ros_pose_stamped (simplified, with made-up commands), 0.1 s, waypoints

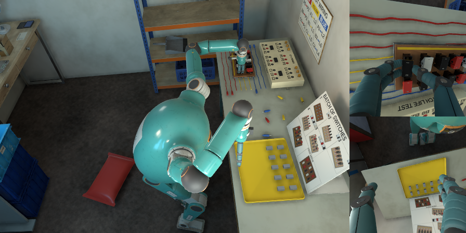R 319 -190 1153, 0 0 -100, 0 100 0, 126, tips 0 -75 146, 12 74 147, -12 74 147. L 307 652 884, -3 24 -97, -11 96 24, 17, tips 0 16 144, 12 -17 146, -12 -18 146. Base. Camera 300 -937 2188, -20 64 -74, 98 17 -12
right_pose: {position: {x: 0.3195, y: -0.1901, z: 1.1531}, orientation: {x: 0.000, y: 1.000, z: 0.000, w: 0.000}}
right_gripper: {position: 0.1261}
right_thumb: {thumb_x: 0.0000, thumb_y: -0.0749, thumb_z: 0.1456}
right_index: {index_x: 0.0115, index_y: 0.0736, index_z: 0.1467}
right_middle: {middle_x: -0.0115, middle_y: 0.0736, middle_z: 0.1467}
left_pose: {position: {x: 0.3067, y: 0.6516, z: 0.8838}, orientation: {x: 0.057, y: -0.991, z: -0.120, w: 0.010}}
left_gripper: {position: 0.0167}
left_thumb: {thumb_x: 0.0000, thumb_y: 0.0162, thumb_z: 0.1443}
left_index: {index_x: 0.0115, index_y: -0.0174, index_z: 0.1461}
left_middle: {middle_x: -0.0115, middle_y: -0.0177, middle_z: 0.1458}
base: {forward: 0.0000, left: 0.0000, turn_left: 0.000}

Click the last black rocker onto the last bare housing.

right_pose: {position: {x: 0.3195, y: -0.1901, z: 1.1532}, orientation: {x: 0.000, y: 1.000, z: 0.000, w: 0.000}}
left_pose: {position: {x: 0.3071, y: 0.6529, z: 0.8816}, orientation: {x: 0.049, y: -0.992, z: -0.120, w: 0.009}}
left_gripper: {position: 0.0020}
left_thumb: {thumb_x: 0.0000, thumb_y: -0.0109, thumb_z: 0.1302}
left_index: {index_x: 0.0115, index_y: 0.0075, index_z: 0.1351}
left_middle: {middle_x: -0.0115, middle_y: 0.0062, middle_z: 0.1349}
base: {forward: -0.0001, left: 0.0004, turn_left: 0.000}
